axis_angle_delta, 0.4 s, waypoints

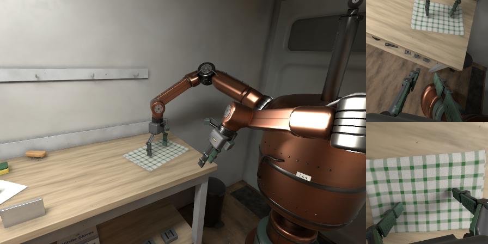R 431 -625 17, 0 0 -100, 88 47 0, 138. L 381 -247 133, 5 -43 -90, -99 -13 0, 45. Camera 880 291 558, -53 -78 -33, -84 55 5

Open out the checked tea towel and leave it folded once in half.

right position: 0.0 -0.1 -1.6; rotation: 0.01 0.05 -1.00 1.5
left position: 0.0 0.0 0.1
